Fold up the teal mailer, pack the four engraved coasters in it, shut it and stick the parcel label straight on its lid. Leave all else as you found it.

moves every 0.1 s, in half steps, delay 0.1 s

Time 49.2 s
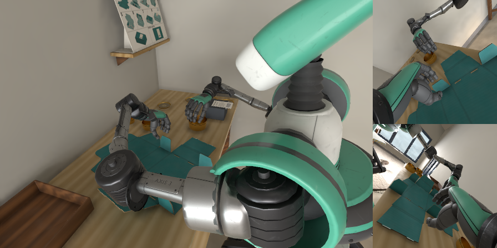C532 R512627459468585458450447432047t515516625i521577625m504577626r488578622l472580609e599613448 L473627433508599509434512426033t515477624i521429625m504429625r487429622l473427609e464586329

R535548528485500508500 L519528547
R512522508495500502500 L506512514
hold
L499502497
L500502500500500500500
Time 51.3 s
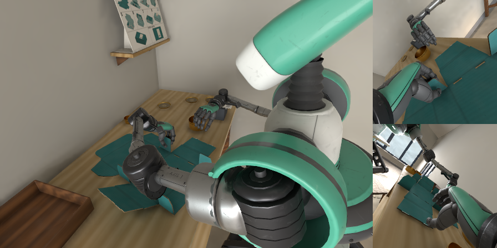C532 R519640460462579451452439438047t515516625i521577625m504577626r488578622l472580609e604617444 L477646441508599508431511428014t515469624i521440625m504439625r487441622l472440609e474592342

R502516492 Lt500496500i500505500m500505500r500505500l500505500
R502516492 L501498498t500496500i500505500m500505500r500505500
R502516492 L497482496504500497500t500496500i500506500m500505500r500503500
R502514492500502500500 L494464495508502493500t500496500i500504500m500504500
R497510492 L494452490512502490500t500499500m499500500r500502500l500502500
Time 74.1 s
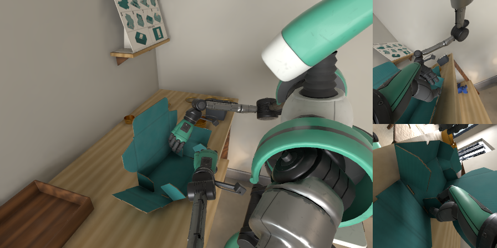C532 R487650434463591517465503406000t518544623i521557626m505552624r488547621l478550608e591617464 L522633390511579560486561422015t515468624i521438625m504438625r488437622l472435609e501593261

L546554534
L527560531
L515562529
L508562529
L486542529
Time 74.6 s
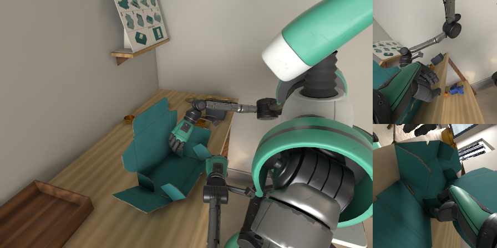C532 R487650434463591517465503406000t518544623i521557626m505552624r488547621l478550608e591617464 L532649399511579561486562423015t515468624i521438625m504438625r488437622l472435609e510615269

L463516526
L460496523
L470488516
L473484514l497499501
L473484514
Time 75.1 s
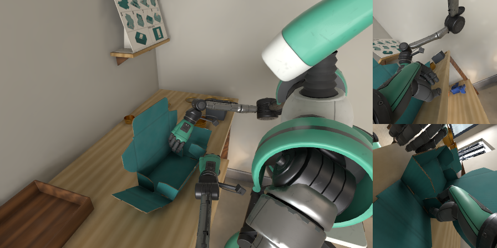C532 R487650434463591517465503406000t518544623i521557626m505552624r488547621l478550608e591617464 L525648404511579561486562423015t515468624i521438625m504438625r488437622l474436609e504614274

L472488515
R500526504502500496500 L474490516l497499500
R500528504507500508500 L481494511
R503530504512502521500
R505530503515502528500 Ll497498500
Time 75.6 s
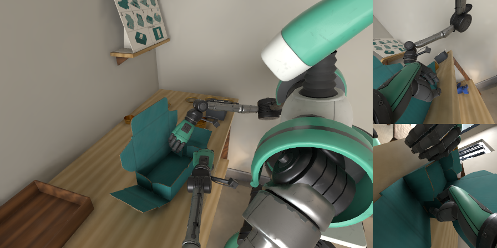C532 R487650434457588519465504407000t518545623i521557626m505552624r488548621l476550609e593617464 L520645406511579561486562422015t515468624i521438625m504438625r488437622l473436609e499611276

R505530503517500528500 L496504503l497498500
R504530502517500528500 Ll497498500
R504530502515500528500
R504528502515500525500 Ll497498501
R504528502513500520500 Ll496498501
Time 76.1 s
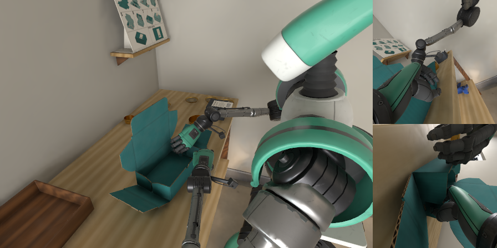C532 R487650434433568531463506407000t518545622i521557626m505554625r487550622l472551609e607618463 L520645406511579561486562423015t515468624i521438625m504438625r488437622l473436609e499611276

R503526504510500516500
R501526503507500512500
R501526503505502507500 Ll498499500
hold
hold
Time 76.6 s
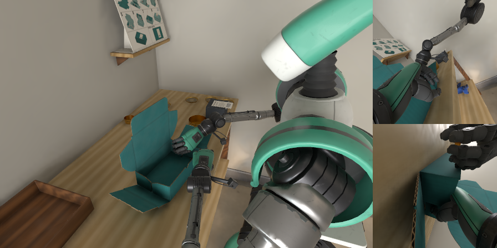C532 R487651434427559534462506408000t518545622i521557626m505554625r487550622l472551609e611618462 L520645406511579561486562423015t515468624i521438625m504438625r488437622l472435610e499611276

R501524503508504502500 L511510496t500502500i500498500m500498500r500498500l497498500
R501522503512508503500 L521512484t500508500i500492500m500492500r500493500l499492500
R501516503513506511500 L517490455t500513500i500487500m500487500r500489500l500487500
R503512504511502514500 L506464432t500512500i500489500m500488500r500489500
R501512503510502512500 L499468444500502500500t500507500m500493500l502494499
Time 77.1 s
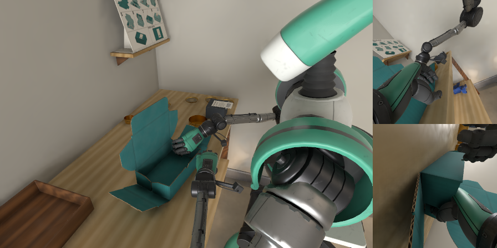C532 R488650434427555540458510410000t519545622i521558626m505554625r487549622l472551609e612621459 L523642397511579561486562422038t515480625i521426625m504426625r488427622l471423610e502606267

R501514503 L493484468498504499500
L490492480497504501500i500499500
L489494481497504501500
L491494482498504499500
L489492481498504499500
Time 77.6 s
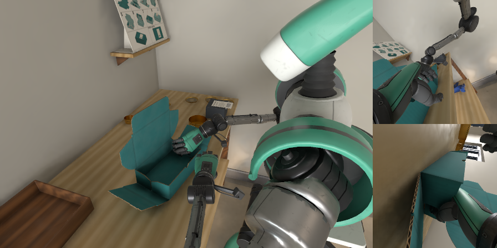C532 R488650434427554541457511410000t519545622i522558626m505554625r487549622l472551609e612622458 L521639391512580559483561422043t515483625i521424625m504424625r488424622l473421609e498594264

L488492483
L486494482497502501500
L485494477497506501500
L477492473497506501500
L472492471495506502500e496428503
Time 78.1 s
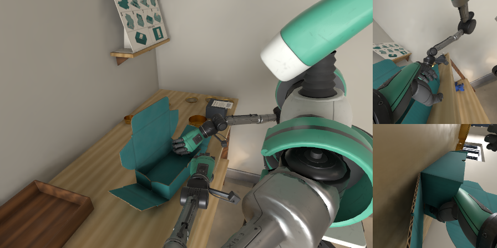C532 R488650434427554542457511410000t519545622i522557626m505554625r487549622l472551609e612622458 L518636384514580558480560422043t515483625i521424625m504424625r488424622l473421609e492576265

L475492470495508502500e510452489
L475492470496508500500e522478473
L474492467496508500500e532496462
L471492464495508502500e537504460
L469492463493510501500e536506462
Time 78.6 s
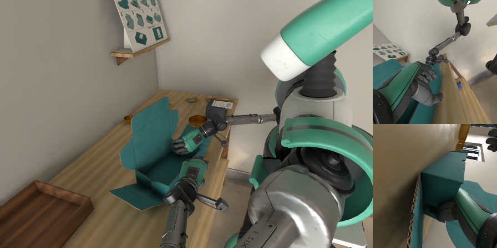C532 R488650434427554542457511410000t519545622i522557626m505554625r487549622l472551609e612622458 L510633374517583554473556422043t515483625i521424625m504424625r488424622l473421609e498566257

R501514503505498509500 L469490463493510501500e535510468
L459486451493512501500e543516463
L446480433492516503500e552520463
L437482425490518502500e538520472
L432484425489518504500
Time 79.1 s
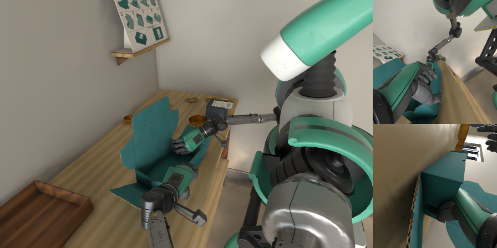C532 R488650434426554541457510410000t519545622i522557626m505554625r487549622l472551609e612621458 L498628358521587545462550422043t515483625i521424625m504424625r488424622l473421609e510571248

L423488434487514505500
Rt501534479r501495498 L416492444484506506500
L413498451483502507500
L411502454484502510500
Rr501497498e510502494 L407504457484500510500e472490522
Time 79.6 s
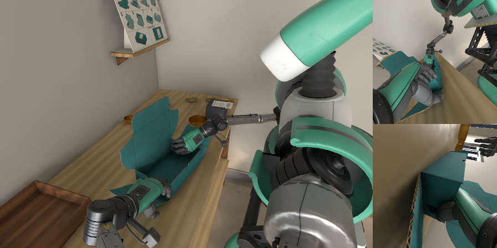C532 R488650434426554541457510410000t519545622i522558626m505554625r487549622l472551609e612622458 L478626342519592533455538419043t515483625i521424625m504424625r488424622l473421609e509570249

L408506460484500510500
L411524472485500508500
Rr501495498 L414540489487500509500
L428564511490500506500
L445578531493500505500
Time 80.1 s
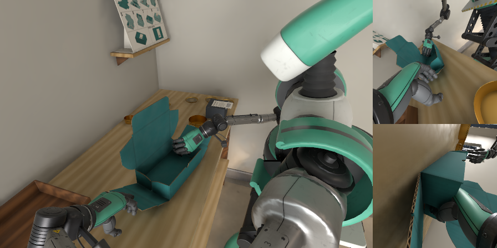C532 R488650434427554541457510410000t519545622i522557626m505554625r487549622l472551609e612621458 L453635334512597520453523415043t515483625i521424625m504424625r488424622l473421609e496567260

L468558529
L489524514
L497506505
hold
L500502504500502500500
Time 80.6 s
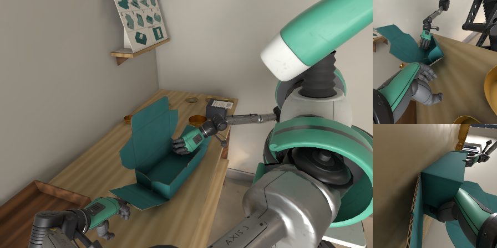C532 R488650434427554541457510410000t519545622i522557626m505554625r487549622l472551609e612621458 L449642338510598519453521414043t515483625i521424625m504424625r488424622l473421609e491568266

L497500521500504500500
L491498540499506502500
L498484546499506502500
L511466541
L521458539504500497500
